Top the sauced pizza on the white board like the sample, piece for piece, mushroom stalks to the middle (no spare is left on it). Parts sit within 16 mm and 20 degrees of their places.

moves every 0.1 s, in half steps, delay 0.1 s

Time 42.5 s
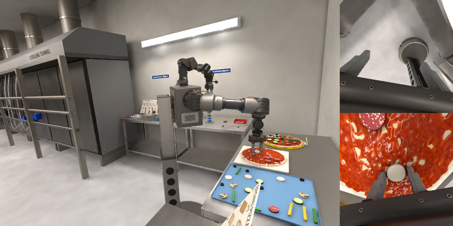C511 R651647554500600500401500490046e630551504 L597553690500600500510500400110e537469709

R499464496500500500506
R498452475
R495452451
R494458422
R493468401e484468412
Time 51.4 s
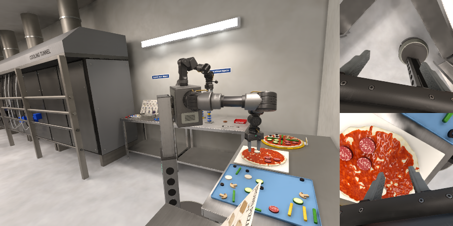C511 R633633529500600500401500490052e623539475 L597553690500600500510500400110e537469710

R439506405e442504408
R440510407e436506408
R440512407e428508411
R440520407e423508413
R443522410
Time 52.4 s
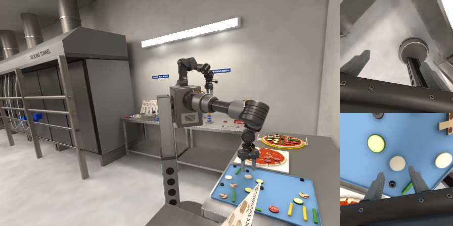C511 R604643485500600500401500490052e588544435 L596553690500600500510500400110e537469709

hold
hold
hold
hold
R501506504
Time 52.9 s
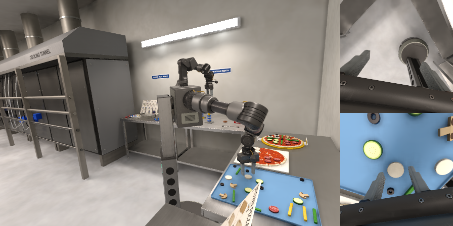C511 R603646483500600500401500490052e586545434 L596553690500600500510500400110e537469709

R504514505
R504522505
R503524501
R500520500
R500512500
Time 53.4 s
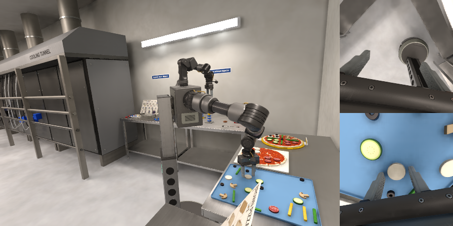C511 R604651484500600500401500490052e588547435 L597553690500600500510500400110e537469709

R500506500
hold
hold
R500498500500500500485
hold
hold
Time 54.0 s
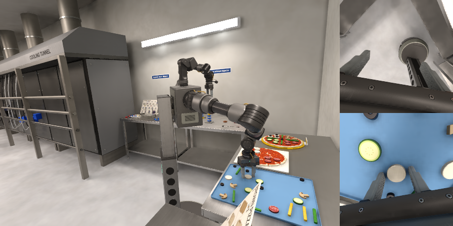C511 R604652484500600500401500490052e588548436 L597553690500600500510500400110e537469709

hold
hold
hold
R500484500
R501464504
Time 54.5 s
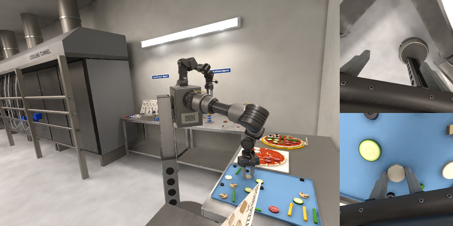C511 R604651484500600500401500490037e588548436 L596553690500600500510500400110e537469709

R509446518
R516440539e534468520
R530444566e565472545
R541456585e585476567
R545468599e594484586
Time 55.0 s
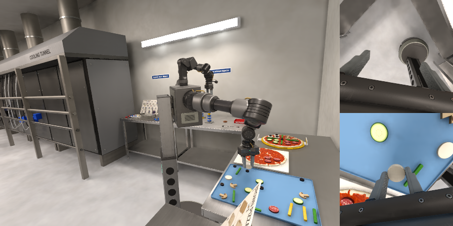C511 R608638494500600500401500490037e594542439 L596553690500600500510500400110e537469710

R546474600e588486592
R545482599e579488591
R546486600
R544490601
R547490602
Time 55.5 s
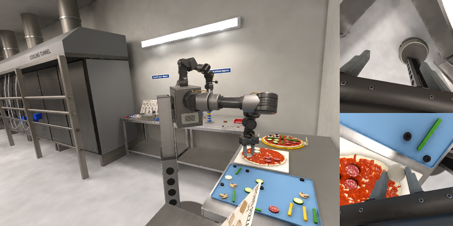C511 R620633519500600500401500490037e616539462 L596553690500600500510500400110e537469709

R547498602
R547502602
R547504602
R545506599e527502601
R542512595
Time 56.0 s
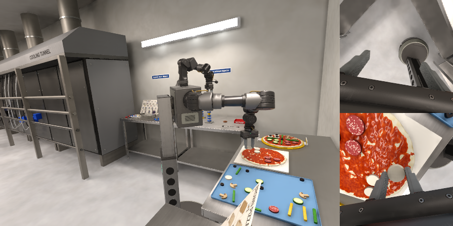C511 R633633545499600500401499490037e628539488 L597553690500600500510500400110e537469709

R539516586
R529524564
R521524541
R509518518
hold
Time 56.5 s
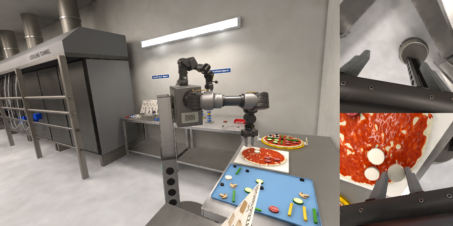C511 R640638563499600500401499490037e631543508 L597554690500600500510500400110e537469710

R499500498
hold
hold
R500516500
R500532500
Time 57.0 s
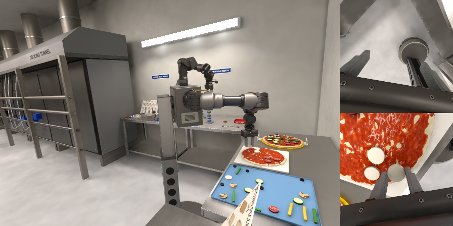C511 R641638563500600500401500490037e631543509 L596553690500600500510500400110e537469710

R499540498
R502532499
R500522500
R498512501500500500509
hold
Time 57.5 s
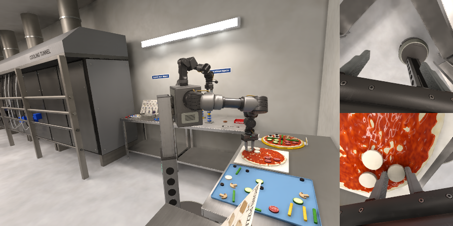C511 R641646563500600500401500490037e630549510 L597553690500600500510500400110e537469710

R500502500
hold
hold
hold
R500482500
R499464496499500498506
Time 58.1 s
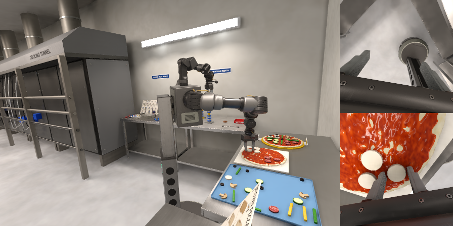C511 R641647563500600500401500490046e630549510 L597553690500600500510500400110e537469710

R499454473e502462470
R499456443500502500500e499462443
R498464411e493466413
R497474395501504502500
R498480386500504500500
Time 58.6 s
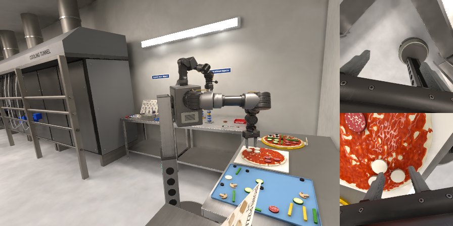C511 R640637553500600500400500491052e630541499 L596554690500600500510500400110e537469710

R499484388500504500500
R497490389500504500500
R497494389500504500500e460488404
R498496386500504500500e457484407
R498496386500504500500
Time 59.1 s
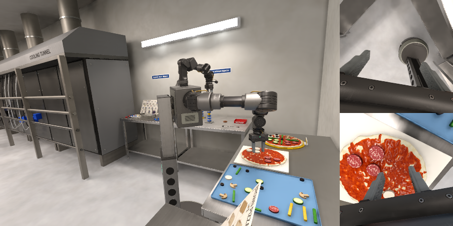C511 R640633524501600500400501495052e622538472 L596553690500600500510500400110e537469709

R498498386501504502500
R498500386499504503500
R499500388498504501500
R498500386499504498500
R498502386499504498500e440492438
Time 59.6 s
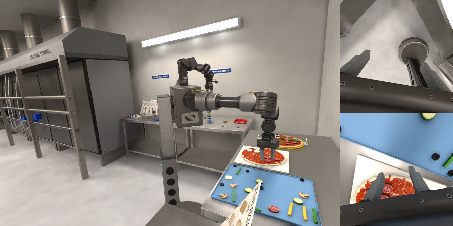C511 R639633494500600500400500498052e607536451 L596553690500600500510500400110e537469710

R498506386500504500500
R497508389500504500500
R496510387498506501500
R498510386
R499514390500504500500
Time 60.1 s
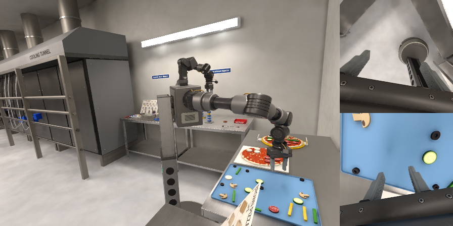C511 R638634465500600500400500502052e592536438 L596553690500600500510500400110e537469710

R497518389500504500500
R498522391499504498500
R498528397499504498500
R498532411498504501500e501510502
R501534436498504501500
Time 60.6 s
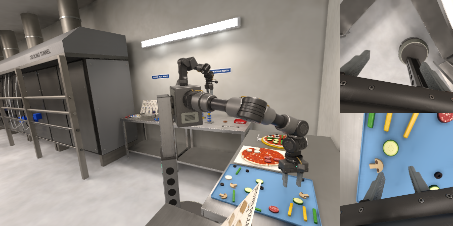C511 R637640437500600501400500505052e585539433 L596553690500600500510500400110e537469710

R502534463
R499522485
R501508496
hold
hold
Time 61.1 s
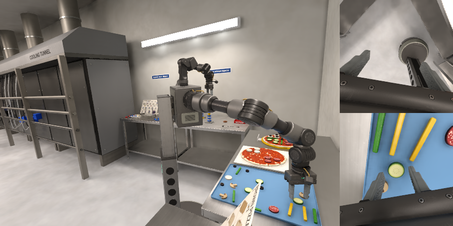C511 R637646428500600500400500507052e587542434 L597553690500600500510500400110e537469710

hold
R501518502
R501534504
R501530504
R503514501
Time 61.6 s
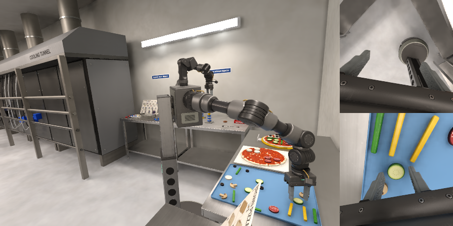C511 R637650428500600500400500507052e588544435 L596553690500600500510500400110e537469709

R501506502
hold
hold
R499498498500500500483
hold
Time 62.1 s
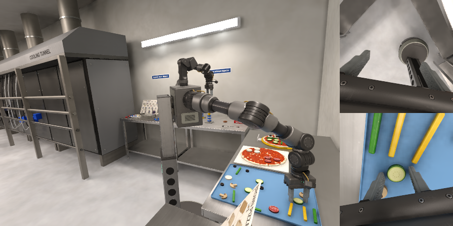C511 R638652428500600500400500507052e589545436 L596553690500600500510500400110e537469709

hold
R500500500
hold
hold
hold
hold
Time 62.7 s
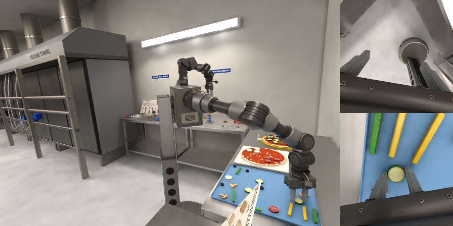C511 R638652428500600500400500507037e589545436 L596553690500600500510500400110e537469709

R500482500
R499464504
R500448523
R501442546
R503446573
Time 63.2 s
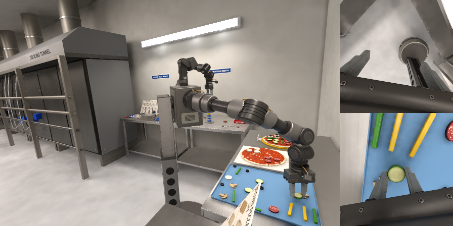C511 R638644431500600500400500507037e587542434 L597553690500600500510500400110e537469709

R502458595e503476503
R502470608e517482511
R503476611e528486518
R501482612e535494522
R501486610e540494528
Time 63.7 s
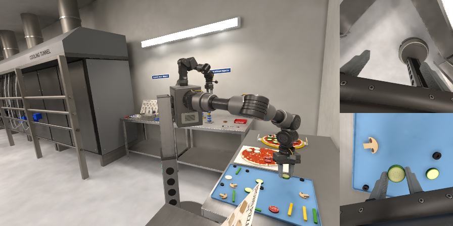C511 R639635456500600499400500507037e589536435 L596553690500600500510500400110e537469710

R501490612e548496534
R502492614e553500541
R501494612e555500547
R501494612e558500552
R501498612e560500562
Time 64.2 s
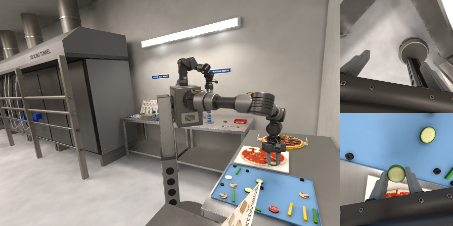C511 R639632485500600499400500507037e601536444 L597553690500600500510500400110e537469709

R501500612
R503500611
R503502611
R501506612
R501510612e548510587
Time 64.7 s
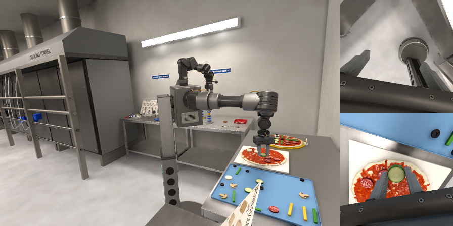C511 R640633514500600500400500507037e616537462 L597553690500600500510500400110e538468710

R500514604e545510590
R502516595
R502520571
R501518546
R501516521
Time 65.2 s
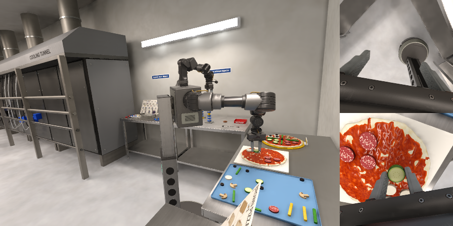C511 R640637537500600499400500507037e626541484 L597553690500600500510500400110e537469709

hold
hold
hold
hold
R498516501
R500532500
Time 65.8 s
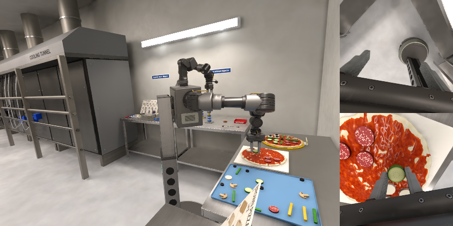C511 R640638539500600500400500507037e627542486 L596553690500600500510500400110e537469709

R499538498
R500534500
R500524500
R500514500500500500509
hold
